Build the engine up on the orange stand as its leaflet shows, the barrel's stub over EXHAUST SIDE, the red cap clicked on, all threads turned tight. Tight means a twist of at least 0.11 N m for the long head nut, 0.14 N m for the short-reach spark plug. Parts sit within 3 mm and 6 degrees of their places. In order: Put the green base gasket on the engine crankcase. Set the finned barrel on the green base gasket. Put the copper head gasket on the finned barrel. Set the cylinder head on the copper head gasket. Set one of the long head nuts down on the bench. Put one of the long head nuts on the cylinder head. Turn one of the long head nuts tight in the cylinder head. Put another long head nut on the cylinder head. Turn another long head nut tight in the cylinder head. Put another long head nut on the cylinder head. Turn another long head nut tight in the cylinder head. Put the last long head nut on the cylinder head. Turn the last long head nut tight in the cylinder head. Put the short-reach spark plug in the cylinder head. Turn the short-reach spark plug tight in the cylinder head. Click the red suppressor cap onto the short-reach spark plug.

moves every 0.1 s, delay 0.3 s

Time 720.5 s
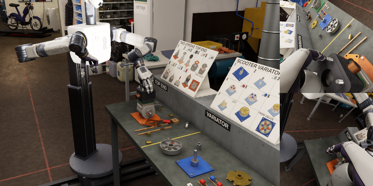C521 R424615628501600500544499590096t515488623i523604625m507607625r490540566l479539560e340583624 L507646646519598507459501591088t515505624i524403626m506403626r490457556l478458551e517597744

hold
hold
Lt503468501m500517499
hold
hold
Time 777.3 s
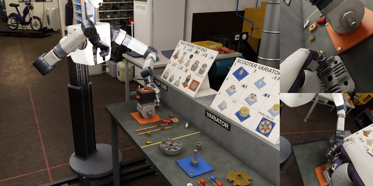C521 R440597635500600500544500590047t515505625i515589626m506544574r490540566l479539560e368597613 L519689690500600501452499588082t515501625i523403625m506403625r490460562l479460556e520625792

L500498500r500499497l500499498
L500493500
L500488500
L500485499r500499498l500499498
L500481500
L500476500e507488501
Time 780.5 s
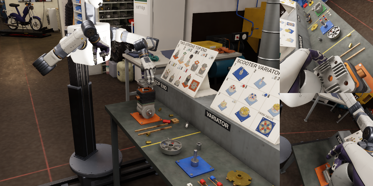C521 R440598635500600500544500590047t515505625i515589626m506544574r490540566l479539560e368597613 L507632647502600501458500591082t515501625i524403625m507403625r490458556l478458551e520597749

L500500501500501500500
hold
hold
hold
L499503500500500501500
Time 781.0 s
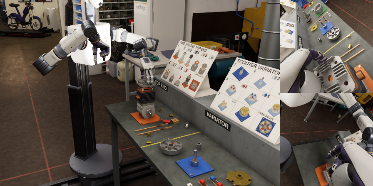C521 R440598635500600500544500590047t515505625i515589626m506544574r490540566l479539560e368597613 L507632647502600501459500591082t515501625i524403625m507403625r490458556l478458551e519597748

L499507499501500501500
L499509499
L499507500
L499506500
L500506501
L500508500
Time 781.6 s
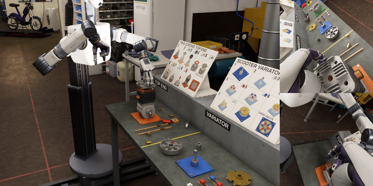C521 R440598635500600500544500590047t515505625i515589626m506544574r490540566l479539560e367597613 L506634646501600502459499591082t515501625i524403625m507403625r490458556l478458551e519598747

L500510500e500502501
L500511500
L500509500
L500506501
hold
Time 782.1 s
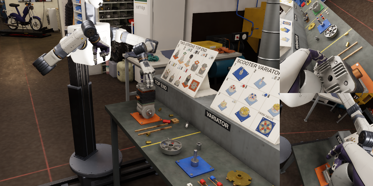C521 R440598635500600500544500590047t515505625i515589626m506544574r490540566l479539560e367597613 L506639646501600502459499591082t515501625i524403625m507403625r490458556l478458551e519600748

hold
L500501500t501483501i499510501m499509500
Lt500501500i500501500m500501500
Lt500502500i500498500m500498500
Lt500503500i500496500m500496500
Lt500506499i500494500m500493500r500501502l500501501
Lt500506499r500503503l500501503
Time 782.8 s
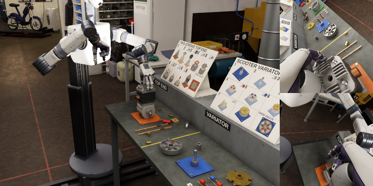C521 R440598635500600500544500590047t515505625i515589626m506544574r490540566l479539560e367597613 L506641646501600501459499591084t515502624i523403625m506403625r490458556l478458551e519601748

Lm500497500r500502506
Lr500501504l501501506
Lm500501500r500500503l501500503
Lr500500502l500500503
Lr500500502l500500502
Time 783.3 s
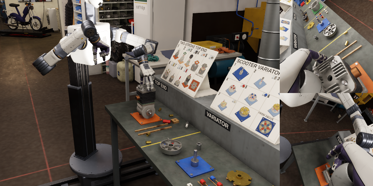C521 R440598636500600500544500590047t515505625i515589626m506544574r490540566l479539560e367597613 L506642646501600502459499591096t515510623i524396625m506396625r490460559l478459553e518601748

Lr500500502
Lr500500502
Lr500500502
Ll500501501
L500499500r500500501
L500494500
L500489500l501500500
L499487500
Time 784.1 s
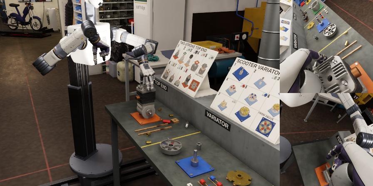C521 R440598635500600500544500590047t515505625i515589626m506544574r490540566l479539560e367597613 L506641646501600502459499591096t515510623i524396625m506396625r490460565l478461559e518601748

L499489500
L500493500
hold
hold
hold
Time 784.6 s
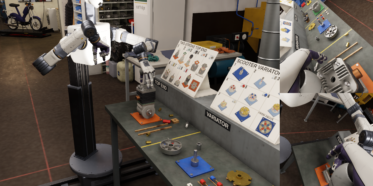C521 R440598636500600500544500590047t515505625i515589626m506544574r490540566l479539560e367597613 L506637646501600502459499591096t515510623i524396625m506396625r490460566l479461559e519599748

L500500500m500501500
Li498500500m499515499
Lt500501500i495499499m498540487
Lt500502500i493498499m499554464
Li494498499m501542453
Lm502520463
hold
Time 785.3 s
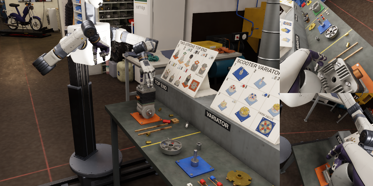C521 R440598636500600500544500590047t515505625i515589626m506544574r490540566l479539560e367597613 L506636646501600502459499591090t515511623i521396625m505414623r490460566l479461559e519598748

Lm500501495
hold
L503498506t500485501i500511501
L508495516t500484500
L515491529t500486498i500513500
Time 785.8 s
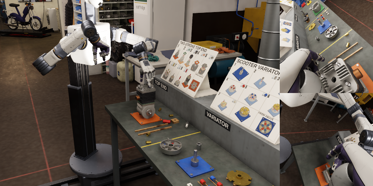C521 R440598636500600500544500590047t515505625i515589626m506544574r490540566l479539560e367597613 L506636646501600502459499591071t515512623i516395624m506456575r490460566l479461559e519598748

L521488540t500491493i500513489e519495538
L527494543501502498500t500489486i500514484e518495541
L532506537503504494500t500490485i500511484
L533522521505507490500t501489489i501510492
L531536503506509487500t501488495i501511498
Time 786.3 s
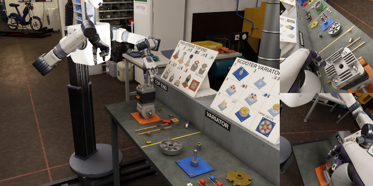C521 R440598635500600500544500590047t515505625i515589626m506544574r490540566l479539560e367597613 L512633658501600501459499591041t515493620i516416620m506456575r490460566l479461559e524598757

L528544489505511485500i501505499
L525548483505511484500t501497499i501505499
L524547482504510484500i500503500e492512485
L524547483503510484500
L524547483502510483500t500498500
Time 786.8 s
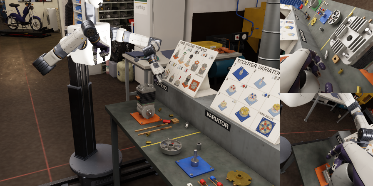C521 R440598635500600500544500590047t515505625i515589626m506544574r490540566l479539560e367597613 L528647663521598507471499596017t517476607i517430608m506456575r490460566l479461559e526600766

L524548482502511483500t500499500
L524548481501511483500t500497499i501504498m500500499
L524547482501510484500t500498500i500501500
L521543485500509485500t500497500i501503499
L517534488499508488500t500499501i500498501m500500501
